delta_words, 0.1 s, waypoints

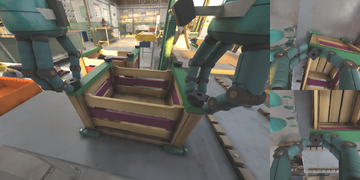R 125 105 126, -1 100 0, 14 0 99, 35, tips 0 -26 145, 12 26 147, -12 25 147. L -153 105 184, 0 100 1, 1 -1 100, 35, tips 0 26 145, 12 -26 147, -12 -26 147. Base. Head 10 36. Camera 296, 0 59 81, 100 0 0

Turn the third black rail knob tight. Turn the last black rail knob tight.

R right 1 away 2 ccw 16 close 8t500505500i500495500m500495500 L right 0 ccw 16 close 6t500495500i500505500m500499500 B500500500 E498500
